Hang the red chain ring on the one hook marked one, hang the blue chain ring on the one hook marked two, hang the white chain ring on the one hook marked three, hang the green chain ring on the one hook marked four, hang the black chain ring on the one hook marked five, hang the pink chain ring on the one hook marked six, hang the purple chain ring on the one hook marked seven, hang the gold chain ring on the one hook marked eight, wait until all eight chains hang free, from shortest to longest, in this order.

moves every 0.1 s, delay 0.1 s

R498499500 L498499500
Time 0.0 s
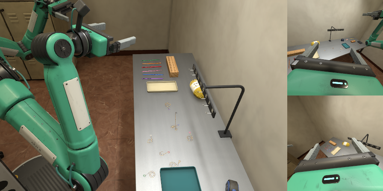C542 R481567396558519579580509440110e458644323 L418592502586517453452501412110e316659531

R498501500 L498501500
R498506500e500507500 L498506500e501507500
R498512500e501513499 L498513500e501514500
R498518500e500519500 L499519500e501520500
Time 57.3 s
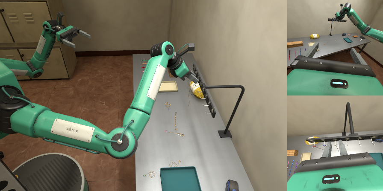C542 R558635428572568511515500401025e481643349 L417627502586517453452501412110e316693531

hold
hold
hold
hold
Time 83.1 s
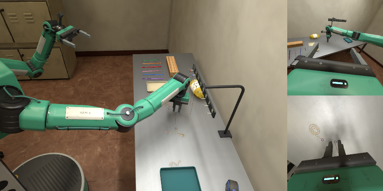C542 R549712455500600501597500476018e480657390 L417627502586517453452501412110e316693531

R499506501500491499500
R498506501500494499500
R498505500
R498504500
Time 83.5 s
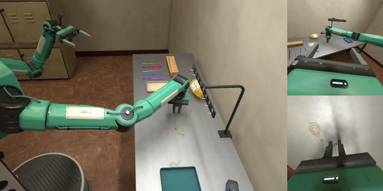C542 R549715455500600501599500488018e479658392 L417627502586517453452501412110e316693531

hold
hold
hold
hold
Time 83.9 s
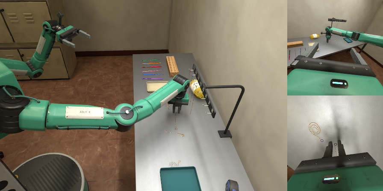C542 R549715455500600501599500488018e479658392 L417627502586517453452501412110e316693531

hold
hold
R499503500500500500497
hold
hold
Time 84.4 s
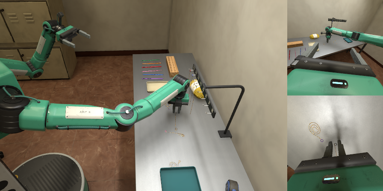C542 R549715455500600501599500488017e479658392 L417627502586517453452501412110e316693531

R499503499501500500497
hold
R499503499500501500497
hold
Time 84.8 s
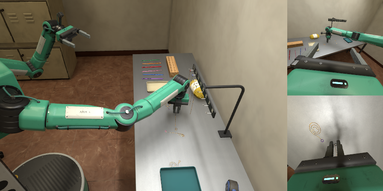C542 R548715455500600501599500489012e479658392 L417627502586517453452501412110e316693531

hold
hold
hold
R498502499
R497500499
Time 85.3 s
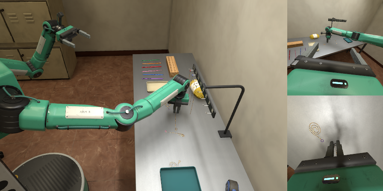C542 R549715455500600501599500488009e479658392 L417627502586517453452501412110e316693531

R491497499
R485493498
R482486497502502499500
R481480497503504499500
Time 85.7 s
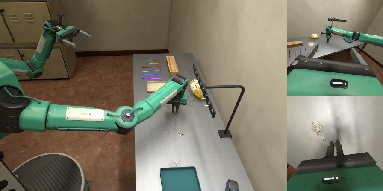C542 R546714455500600501599500488009e480659388 L418627502586517453452501412110e316693531

R483473496504507500500
R486466495506509500500
R492458494508512499500
R496453493508514498500
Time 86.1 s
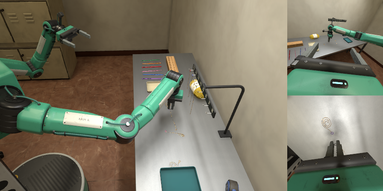C542 R539704454502600507598500479009e481659376 L417627502586517453452501412110e316693531

R499450492509515497500
R500450492509515497500
R501450491509515496500
R501451489508515495500
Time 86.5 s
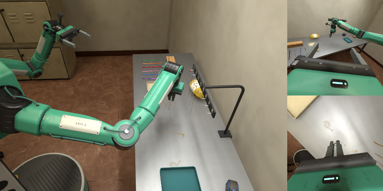C542 R538683450509598519590500457009e482654366 L417627502586517453452501412110e316693531

R501455484508515495500
R501458479508515495500
R501462473508515494500
R501465469507516494500
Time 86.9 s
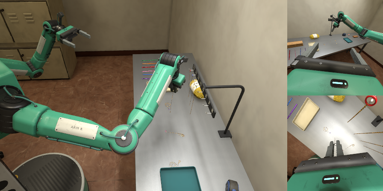C542 R539663443522594527578500438009e482649355 L417627502586517453452501412110e316693531

R501468466506515494500
R502468464506515493500
R502469463506515492500
R501469464505515492500
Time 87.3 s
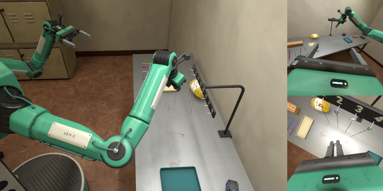C542 R540649428538588530561500421009e479644341 L417627502586517453452501412110e316693531

R502471466504515492500
R505474469504515492500
R508479476504514491500
R511483482503514491500
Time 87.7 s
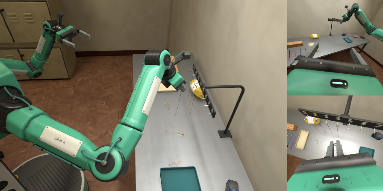C542 R542637413555580525541500409009e474639328 L417627502586517453452501412110e315693531

R515489489502513492500
R518494495502512493500
R518497498501509494500
R514498499501506496500
